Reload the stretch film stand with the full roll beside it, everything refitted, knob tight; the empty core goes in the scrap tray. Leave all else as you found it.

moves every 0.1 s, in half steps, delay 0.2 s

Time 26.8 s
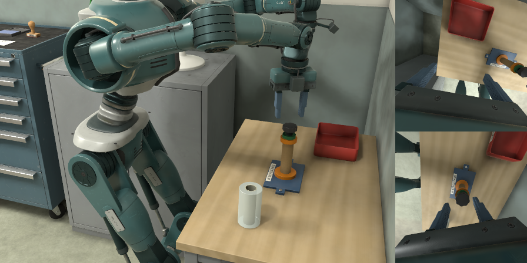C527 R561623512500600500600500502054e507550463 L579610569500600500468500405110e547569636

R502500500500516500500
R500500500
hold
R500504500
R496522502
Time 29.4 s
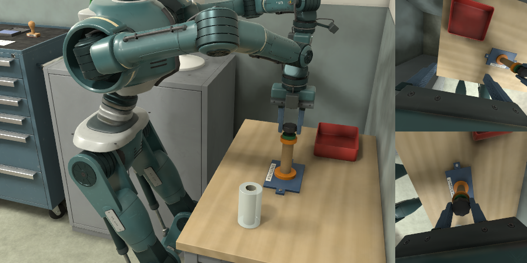C527 R561634512499600499596500473038e508553466 L579610569500600500468500405110e547569636

R502500500500376500500
R502500500500374500500
R502500500500374500500
R502500500500376500500
R502500500500376500500e500508496
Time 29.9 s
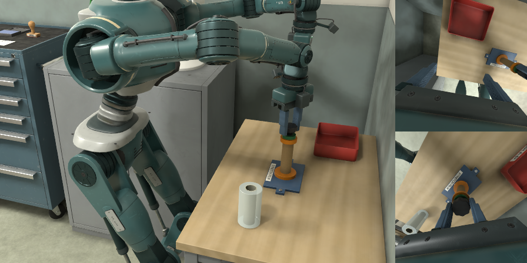C527 R561634512500600499574501567038e509557463 L579610569500600500468500405110e547569636

R502500500500376500500
R502500500500376498500
R502500500500376498500
R502500500500376498500
R502500500498376498500
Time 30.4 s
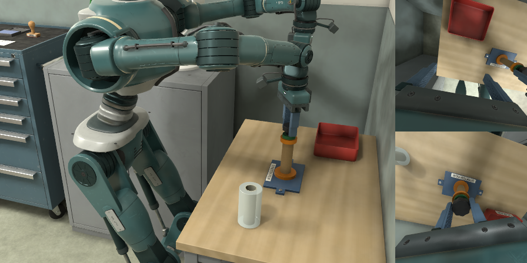C527 R561634512499600500473500596038e509561461 L579610569500600500468500405110e547569636

R502500500498376498500
R502500500500378498500
R502500500500378498500
R502500500498376498500e500502500
R502500500500376498500
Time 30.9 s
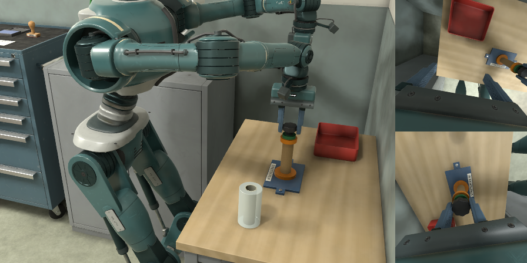C527 R561634512499600500402499517038e509565460 L579610569500600500468500405110e547569636

R502500500500376498500
R502500500500378498500
R502500500500376498500
R502500500500378498500
R502500500500378500500
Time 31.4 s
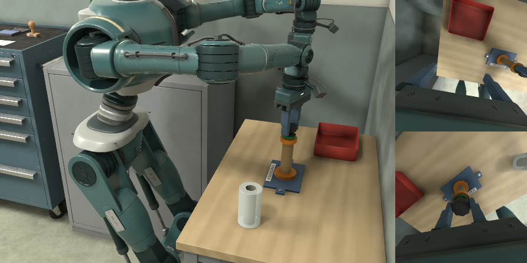C527 R561634512499600499442499419038e509566460 L579610569500600500468500405110e547569636

R500500500500386500500
R500500500500428500500
R500500500500472500500
hold
hold
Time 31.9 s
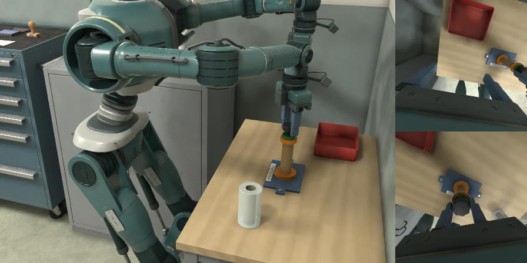C527 R561634512499600499534499406038e509569460 L579610569500600500468500405110e547569636

R502500498500500500511
hold
R500500500
hold
R498500500500508500500e498492498
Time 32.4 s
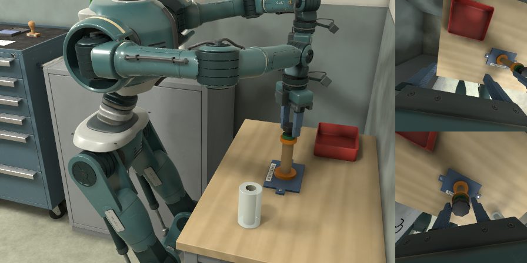C527 R561634512500600499536499407049e509569460 L579610569500600500468500405110e547569636

R500500500500548500500e500490502
R500500500500592500500
R500500502502614500500
R500500500502618500500
R500500500500620500500
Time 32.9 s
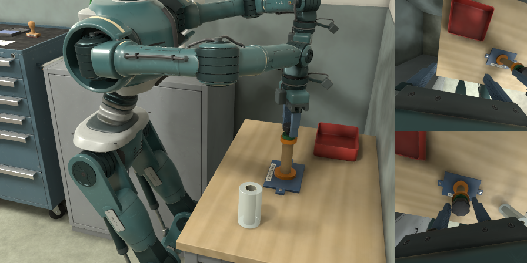C527 R561634512500600499503499400049e509567460 L579610569500600500468500405110e547569636

R500500500500618500500
R500500500500618500500e498488500
R500500500500618500500
R500500500500620500500
R500500500502620500500
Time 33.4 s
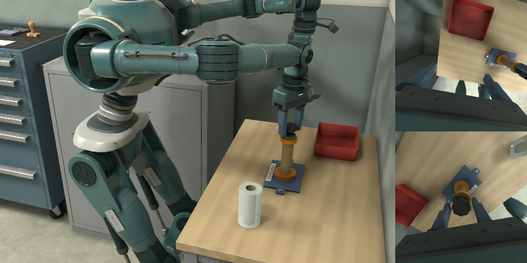C527 R561634512500600499413499450049e509566460 L579610569500600500468500405110e547569636

R500500500502618500500
R500500500500620500500e500484506
R500500502500618500500
R500498502500618500500
R500500500500618500500
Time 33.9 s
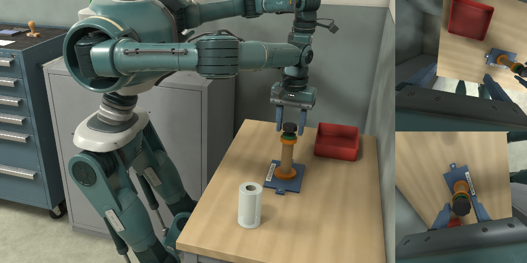C527 R561634512500600500422500562049e509562461 L579610569500600500468500405110e547569636

R500500500500618500500
R500500500500620500500
R500500500500620500500
R500500500500618500500e498482506
R500500500500620500500
